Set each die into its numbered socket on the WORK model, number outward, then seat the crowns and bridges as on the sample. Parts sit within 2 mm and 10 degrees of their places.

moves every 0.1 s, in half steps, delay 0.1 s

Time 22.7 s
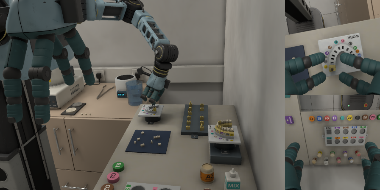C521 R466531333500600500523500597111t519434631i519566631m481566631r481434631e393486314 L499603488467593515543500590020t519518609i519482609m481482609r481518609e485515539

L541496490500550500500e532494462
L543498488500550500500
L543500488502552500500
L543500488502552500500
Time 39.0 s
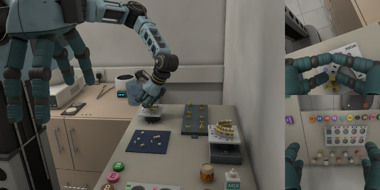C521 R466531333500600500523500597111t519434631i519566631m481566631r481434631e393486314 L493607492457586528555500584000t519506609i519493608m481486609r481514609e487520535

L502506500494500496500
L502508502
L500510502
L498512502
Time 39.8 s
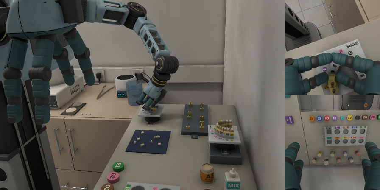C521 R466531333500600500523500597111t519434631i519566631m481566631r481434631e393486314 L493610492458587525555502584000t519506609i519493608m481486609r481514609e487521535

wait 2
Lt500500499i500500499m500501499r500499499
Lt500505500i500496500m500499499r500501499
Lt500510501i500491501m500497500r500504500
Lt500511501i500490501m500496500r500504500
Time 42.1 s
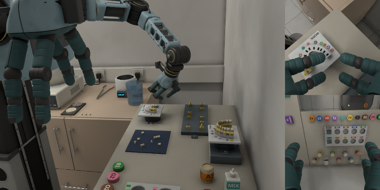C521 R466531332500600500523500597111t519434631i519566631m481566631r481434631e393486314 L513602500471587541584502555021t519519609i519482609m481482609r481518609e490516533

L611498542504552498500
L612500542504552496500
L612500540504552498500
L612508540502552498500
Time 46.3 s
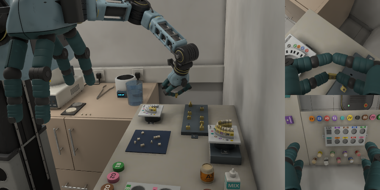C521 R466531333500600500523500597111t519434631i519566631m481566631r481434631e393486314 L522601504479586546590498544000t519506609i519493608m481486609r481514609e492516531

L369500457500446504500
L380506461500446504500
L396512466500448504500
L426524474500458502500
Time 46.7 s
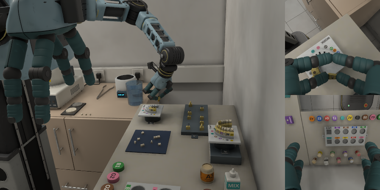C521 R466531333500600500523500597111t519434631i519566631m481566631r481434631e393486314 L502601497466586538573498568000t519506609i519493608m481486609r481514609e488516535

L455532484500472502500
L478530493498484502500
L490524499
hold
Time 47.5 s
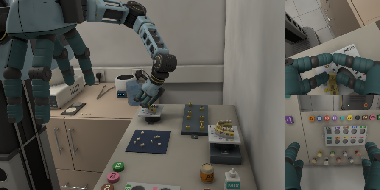C521 R466531333500600500523500597111t519434631i519566631m481566631r481434631e393486314 L492607494458586530559500581000t519506609i519493608m481486609r481514609e487520536

L502504498502506498500
L502506498502508498500
L502508498
L500510500500504498500
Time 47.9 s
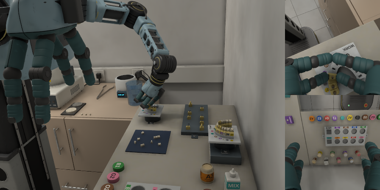C521 R466531333500600500523500597111t519434631i519566631m481566631r481434631e393486314 L492608493460586533561498579000t519506609i519493608m481486609r481514609e488520534

L500512500
L498512502
L498510502
hold
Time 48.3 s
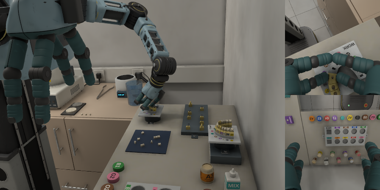C521 R466531333500600500523500597111t519434631i519566631m481566631r481434631e393486314 L493610493461586533562498578000t519506609i519493608m481486609r481514609e488521534

hold
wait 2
Lt500503500i500498500m500501499r500499499
Lt500508501i500493501m500498500r500502500
Lt500511500i500489501m500495500r500504500
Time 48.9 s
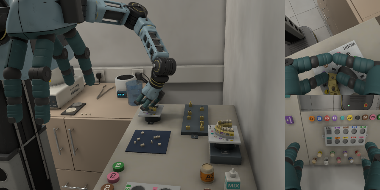C521 R466531333500600500523500597111t519434631i519566631m481566631r481434631e393486314 L493610493461586533562498578002t519509609i519491608m481486609r481514609e488521534

Lt500509500r500504500
hold
hold
hold
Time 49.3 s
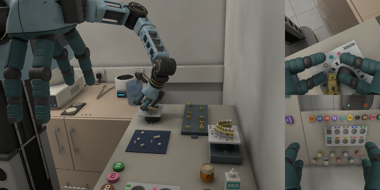C521 R466531333500600500523500597111t519434631i519566631m481566631r481434631e393486314 L493610493461586533562498578021t519518609i519482609m481482609r481518609e488521534

hold
L498494500
L498486500
L500470500500504500500
L502458500500508500500
L512456497498520498500
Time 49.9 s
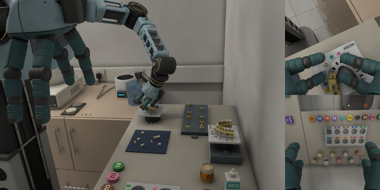C521 R466531333500600500523500597111t519434631i519566631m481566631r481434631e393486314 L493609493461586533562498578021t519518609i519482609m481481609r481518609e488520534

L524462491496532496500
L543474480496542496500
L562486466496548496500e535488454
L578494458496550496500
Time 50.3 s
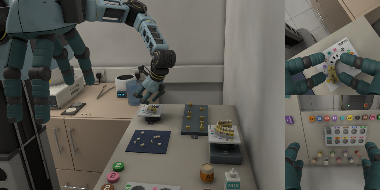C521 R466531333500600500523500597111t519434631i519566631m481566631r481434631e393486314 L496603492467587536573499569021t519518609i519482609m481481609r481518609e489518534

L587498451496550496500
L591498449494552496500
L591498447494552496500
L591500447492552496500
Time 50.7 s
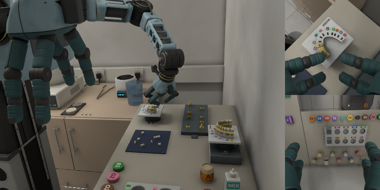C521 R466531332500600500523500597111t519434631i519566631m481566631r481434631e393486314 L511602484481589542590499543021t519518609i519482609m481481609r481518609e496517522

L591500447492552496500
L593502447492552498500
L595504445492552498500
L593516445492552498500
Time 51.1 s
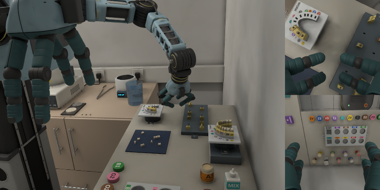C521 R466531332500600500523500597111t519434631i519566631m481566631r481434631e393486314 L526602475493590542599500517021t519518609i519482609m481481609r481518609e500518512

L591532445492552498500
L583554451492550498500
L570572458494544498500
L548578471494532498500
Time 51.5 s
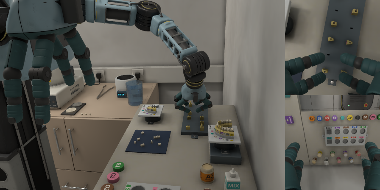C521 R466531332500600500523500597111t519434631i519566631m481566631r481434631e392486314 L541608467503592539599501490021t519518609i519482609m481481609r481518609e501522500

L527576484496520498500
L514560495
L504542500
hold
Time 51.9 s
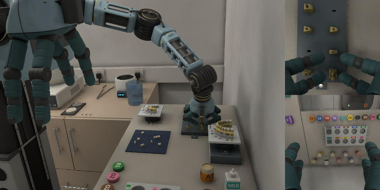C521 R466531332500600500523500597111t519434631i519566631m481566631r481434631e392486314 L546619463507593537598501479021t519518609i519482609m481481609r481518609e500529494

L498512502
hold
hold
hold
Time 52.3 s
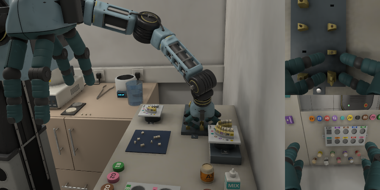C521 R466531332500600500523500597111t519434631i519566631m481566631r481434631e393486314 L546621463508593537598500478021t519518609i519482609m481482609r481518609e500529493

L498500504t500495500i500505499m500505500r500496500
L496500504i500505500
Lt500495500i500505500r500496501
Lt500495500i500505500m500504501r500496501
L498500504t500495500i500505500m500499501r500500501
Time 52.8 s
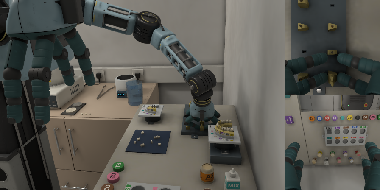C521 R466531332500600500523500597111t519434631i519566631m481566631r481434631e393486314 L546621463508593537598500478011t519513609i519486609m481486609r481514609e500529494

Lt500495500i500505500r500501500
Lt500495500i500505500m500499500
Lt500495500i500505500
Lt500500499i500500499m500501500r500499500
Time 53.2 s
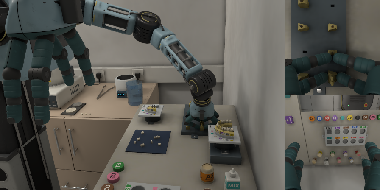C521 R466531332500600500523500597111t519434631i519566631m481566631r481434631e393486314 L546621463508593537598500478000t519508609i519491609m481485609r481515609e500529494

Lt500500499i500502498m500503499r500497499
L498494504500500498500i500501498
L498482504t500499499i500503498m500504498r500496498
L498456504
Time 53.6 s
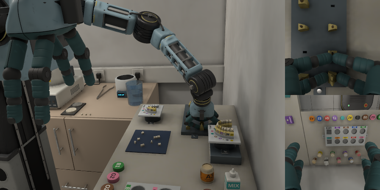C521 R466531332500600500523500597111t519434631i519566631m481566631r481434631e393486314 L546620464509593537598500478000t519507608i519493608m481486609r481514609e500529494

L492432504500496500500
L477416515500488500500i500500499m500501499r500498499
L456412531500478500500
L425428550500468500500e497450582
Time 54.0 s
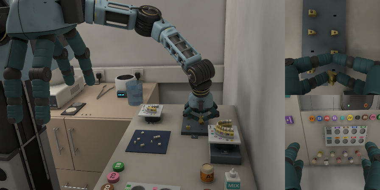C521 R466531332500600500523500597111t519434631i519566631m481566631r481434631e392486314 L544611465508593537598499481000t519507608i519493608m481486609r481514609e501524499

L400448568500458502500m500502499e487458593
L382470579500452502500i500501500
L372486583500448502500i500503499m500504498r500497498
L369494585500448504500
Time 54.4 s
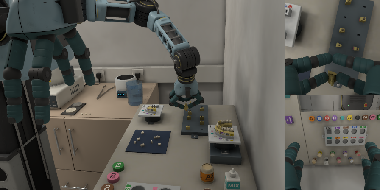C521 R466531332500600500523500597111t519434631i519566631m481566631r481434631e393486314 L529603474501593537600498502000t519507608i519493608m481486609r481513609e500517513

L367498586500446504500i500501500m500502499r500498499
L366500584500446504500
L368502581500448502500
L380506575500454502500
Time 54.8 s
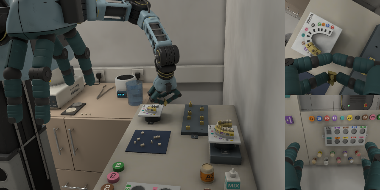C521 R466531333500600500523500597111t519434631i519566631m481566631r481434631e393486314 L507602489489593535594499533000t519507608i519493608m481486609r481514609e490516534

L395512564500460502500
L424522546502472502500
L454532529502482502500
L477530513e498508500
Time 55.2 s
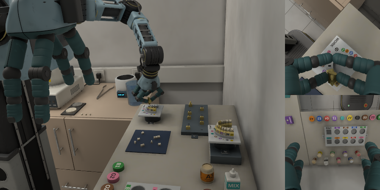C521 R466531333500600500523500597111t519434631i519566631m481566631r481434631e393486314 L493605497483593533587499549000t519507608i519493608m481486609r481514609e482517542

L490524505e506504494
L496514502
hold
hold
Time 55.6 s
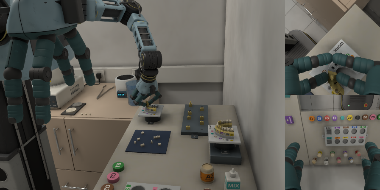C521 R466531332500600500523500597111t519434631i519566631m481566631r481434631e393486314 L492608498482593533586499551000t519507608i519493608m481486609r481514609e482517542

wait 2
L498500500
hold
L498502498502500502500
L500502496504500504500
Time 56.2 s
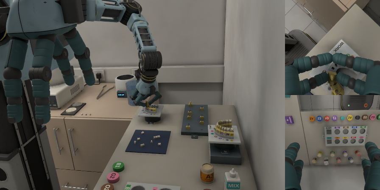C521 R466531333500600500523500597111t519434631i519566631m481566631r481434631e393486314 L492608498482593533586499551000t519507608i519493608m481486609r481514609e482517542

L500504496
L500506498
L500510498502500502500
L498512500
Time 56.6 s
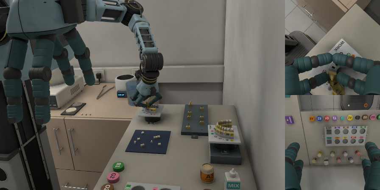C521 R466531333500600500523500597111t519434631i519566631m481566631r481434631e393486314 L492609497480592534586500551000t519507608i519493608m481486609r481514609e484518540

L498512500
L498510502
hold
hold
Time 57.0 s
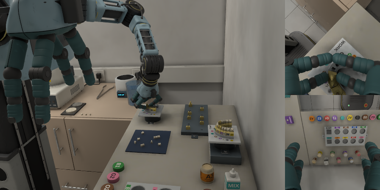C521 R466531333500600500523500597111t519434631i519566631m481566631r481434631e393486314 L492611497479591535586500551000t519507608i519493608m481486609r481514609e485519539

hold
Lt500501500
Lt500503501i500498500m500500499r500500499
Lt500508501i500492500m500497500r500503500
Lt500510501i500489501m500496501r500505501
Lm500496501
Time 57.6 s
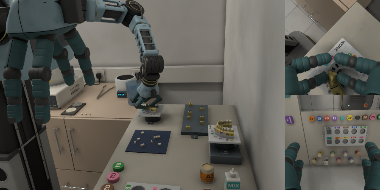C521 R466531333500600500523500597111t519434631i519566631m481566631r481434631e393486314 L492611497479591535586500551007t519512609i519489608m481485609r481515608e485519539

Lt500505500
Lr500501500
Lm500499500
L498498500
L498492500
L498484500
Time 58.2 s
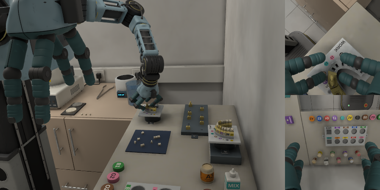C521 R466531333500600500523500597111t519434631i519566631m481566631r481434631e393486314 L492611497479591535586500551021t519519609i519482609m481482609r481518609e485519539

L500470502500502500500
L504456502500508500500
L520454499500522498500
L540462494498534498500
